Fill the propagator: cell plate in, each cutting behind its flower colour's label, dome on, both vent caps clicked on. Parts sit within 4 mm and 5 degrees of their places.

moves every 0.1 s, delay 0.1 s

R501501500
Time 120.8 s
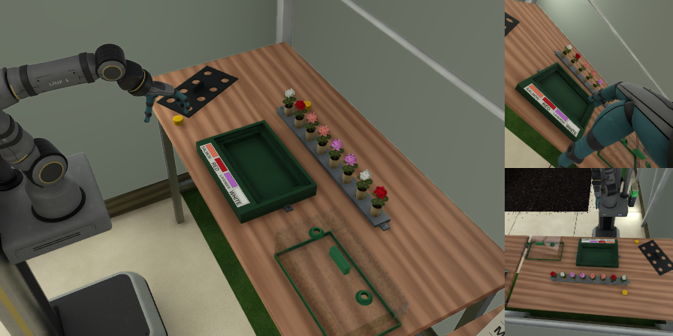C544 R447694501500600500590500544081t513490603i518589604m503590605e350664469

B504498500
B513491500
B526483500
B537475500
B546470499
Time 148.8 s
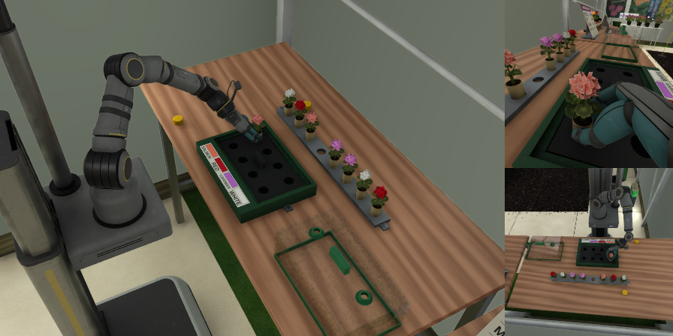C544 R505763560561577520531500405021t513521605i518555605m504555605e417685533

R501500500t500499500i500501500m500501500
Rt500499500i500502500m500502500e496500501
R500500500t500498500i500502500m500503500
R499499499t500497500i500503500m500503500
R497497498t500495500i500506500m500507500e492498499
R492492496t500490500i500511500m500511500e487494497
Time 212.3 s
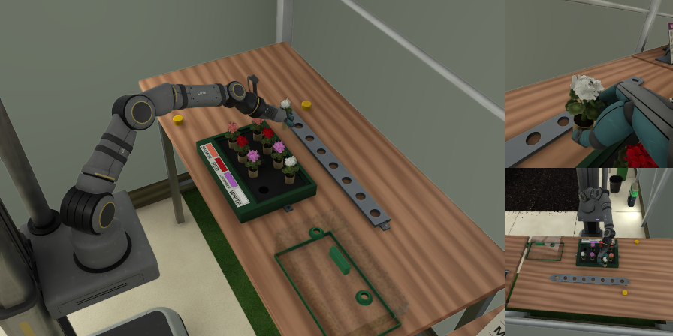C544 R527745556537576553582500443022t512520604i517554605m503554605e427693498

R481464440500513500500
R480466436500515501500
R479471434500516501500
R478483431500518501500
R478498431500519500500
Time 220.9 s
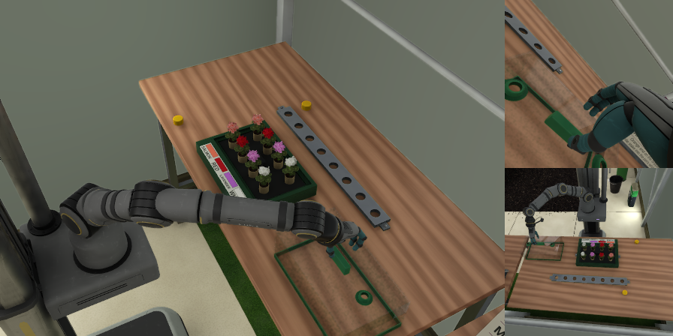C544 R553733423505600502590495544042t513512605i518566605m503566605e451690420

R500528502t500504500i500495500m500495500
R500524501t500504500i500495500m500495500
R500518501t500504500i500495500m500495500
R500511500t500505500i500496500m500495500
Rt500505500i500495500m500495500
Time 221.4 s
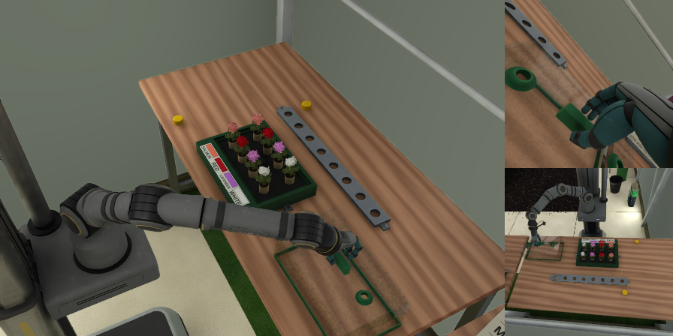C544 R553742423504600502590495544026t513519605i518558605m503557605e451691418

Rt500505500i500495500m500495500
Rt500505500i500495500m500495500
Rt500505500i500495500m500495500
Rt500505500i500495500m500495500
Rt500501500i500495500m500495500
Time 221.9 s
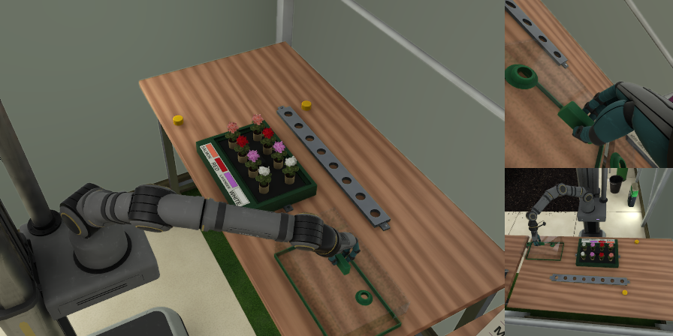C544 R553742423505600502590495544014t513525605i518551605m503551606e451691418

Rt500502499i500499499m500499499
Rt500508497i499497498m501498498
Rt501514496i499494498m501496498
Rt501515495i499492497m500495498
Rt501514496
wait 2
Rm501495498
R500500501
R499491502
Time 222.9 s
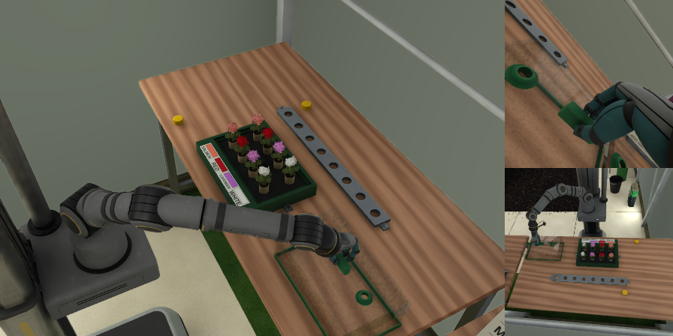C544 R553742423504600502590495544011t513526604i517550605m503550605e451691418

R498480505
R494468515
R489460527
R483455539
R480451546
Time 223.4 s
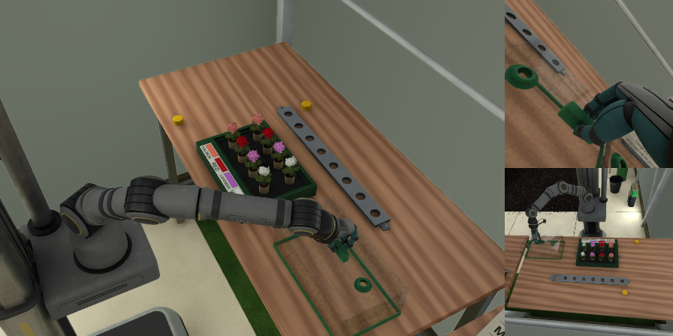C544 R551733428505600502590495544011t513526604i517550605m504550605e450687420

R478450550
R477450553
R475454556
R474459559
R473466562
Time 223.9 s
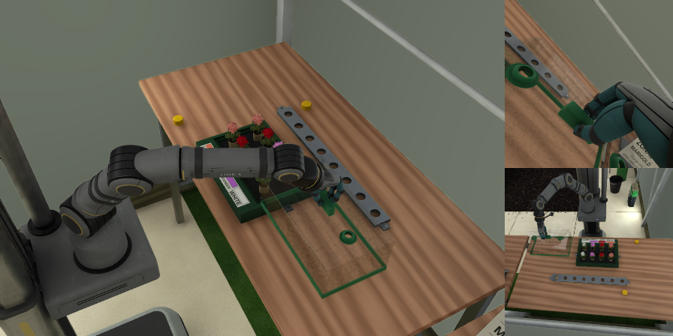C544 R543714448505600502590495544011t513526604i517550605m504550605e441675429

R472473564
R471481567
R470488568
R470494570
R469497570
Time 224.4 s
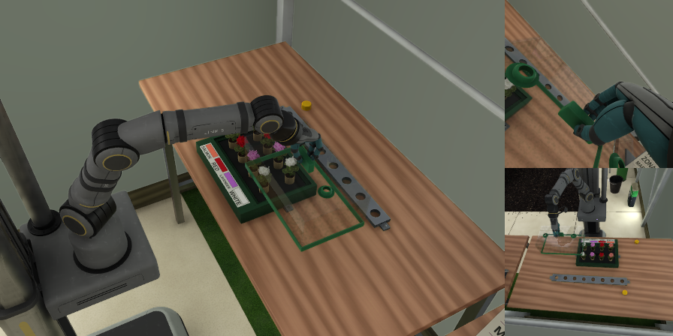C544 R531705476505600502590495544011t513526604i517550605m504550605e431666441

R469499570e488493517
R469500570
R470501570
R470500570
R470500570
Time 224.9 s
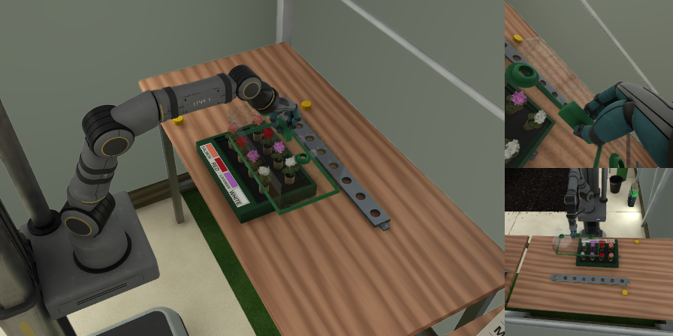C544 R519705503504600502590495544011t513526604i517550605m504550605e428664448

R470500569
R472500564
R475501558
R481505543
R487509529
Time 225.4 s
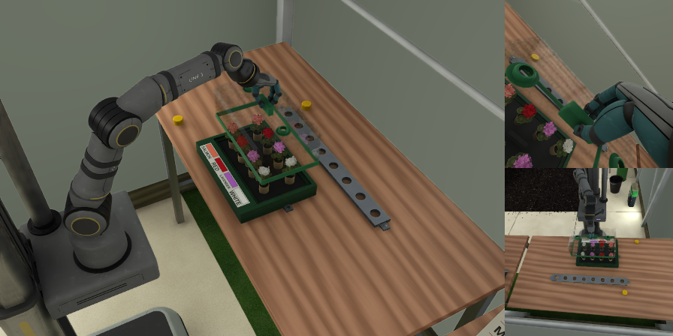C544 R510704526504600502590495544011t513526604i517550605m504550605e430666455

R493509515
hold
hold
hold
R500501499
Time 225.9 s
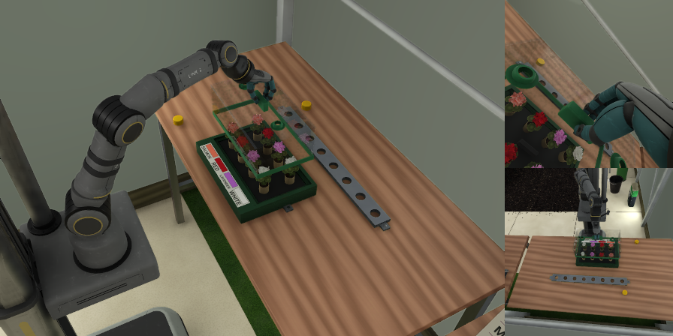C544 R507707532505600502590495544011t513526604i517550605m504550605e431667458

hold
R500502499
R500508499499499500500
R500517498498498501500
R501528498497498501500
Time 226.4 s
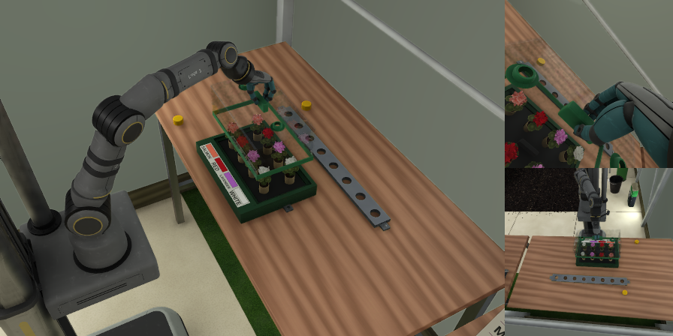C544 R507709532504600501589495545011t513526604i517550605m504550605e431667458

R501536498497499502500
R501541499
R500542500498500501500m500494497
R500537500498500501500
R500530500
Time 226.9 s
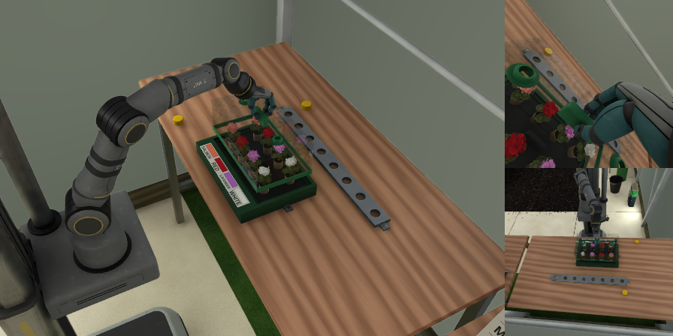C544 R507723531503600498589499546011t513526604i517550605m503550605e433668459

R501519499
hold
hold
hold
hold
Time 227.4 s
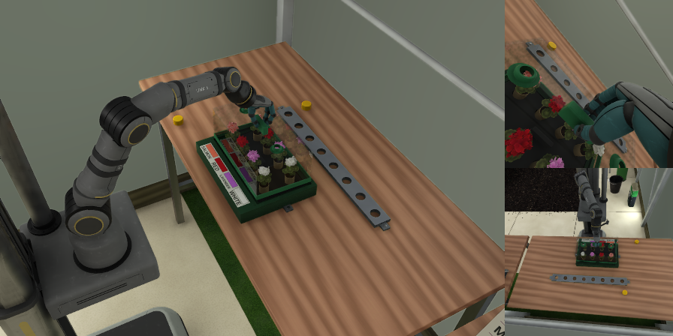C544 R508728531502600497589499546011t513526604i517550605m503550605e434669460

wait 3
R500500499
hold
hold
R501503499500499501500
R501505499500498502500
R501508499
R501510499
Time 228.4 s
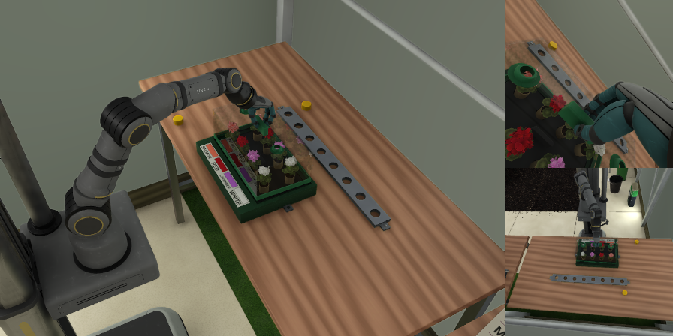C544 R508729531501600497588500547011t513526604i517550605m503550605e434669460

R502508502
R503506505
R504503508
R504502509
R503502505
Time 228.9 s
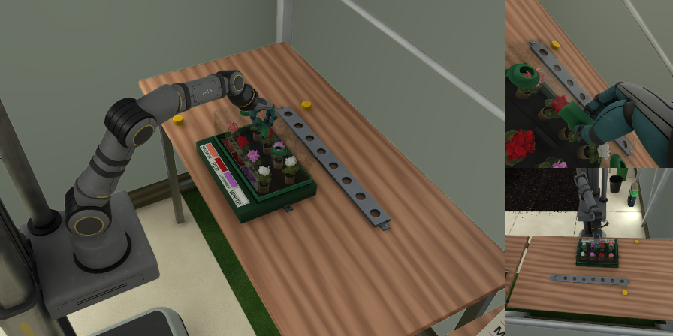C544 R509731533500600497588501547011t513526604i517550605m503550605e436670460

R501502501501500499500
R498504497503500499500
R496505494504500498500
R495506492504500498500
R495506491503500498500
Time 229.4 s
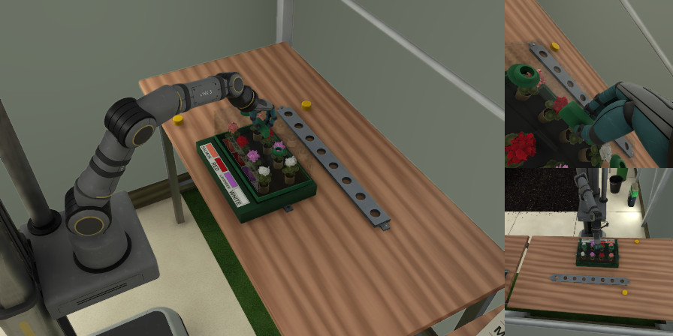C544 R508732533502600500588499547011t513526604i517550605m503550605e436670461

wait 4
R500501499
hold
Rt500510497i500494498m500496498
Rt500503499i500498499m500499499
R501499499t500499500i500501500m500501500
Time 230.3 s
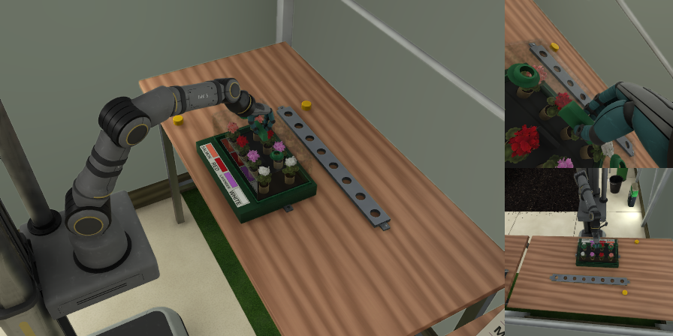C544 R507734531503600502588496547012t513526604i517550605m503550605e434668459

Rt500499500i500501500m500501500
Rt500498500i500502500m500502500
Rt500498500i500502500m500503500
Rt500495500i500506500m500507500
R500499500t500490500i500511500m500512500
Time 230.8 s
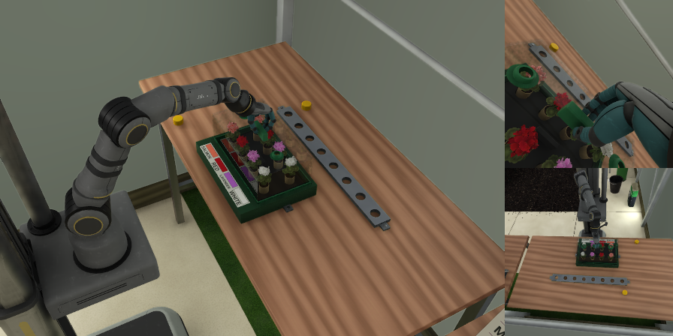C544 R507733531503600502588496547017t513523605i517553605m503553605e434668459

R500497500t500486500i500516500m500515500
R500490500t500485500i500516500m500516500
R498484501i500511500
R491483507
R481487515e494497501
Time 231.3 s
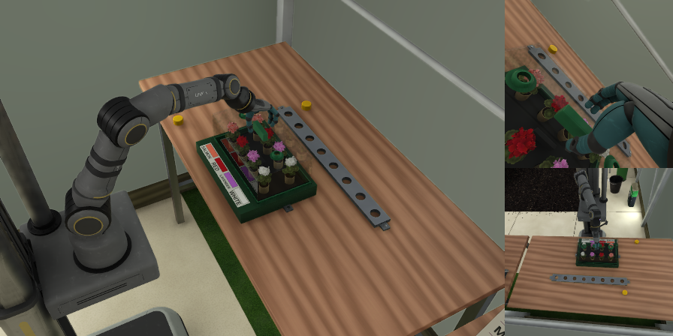C544 R507729532503600502588496547056t513505605i517573605m503574605e432668458

R468494527
R457500536500501500500
R448504543
R444507547
R442510548
